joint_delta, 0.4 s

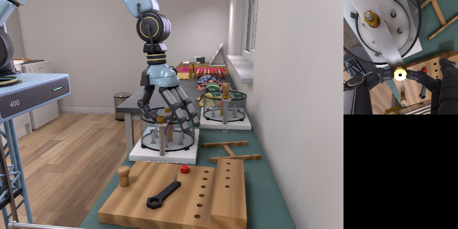R joints -32 25 -24 129 19 25 19, 554 95 142, 6 -2 -100, 91 -41 7, 23, tips 0 -26 157, 30 104 172, 0 21 159, -30 105 171. Torso joints 529. Camera 731 -689 406, -18 94 -29, 98 18 -1

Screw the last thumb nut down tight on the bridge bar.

R379542362482584556872485t500511495i500494503m500484492r500492504
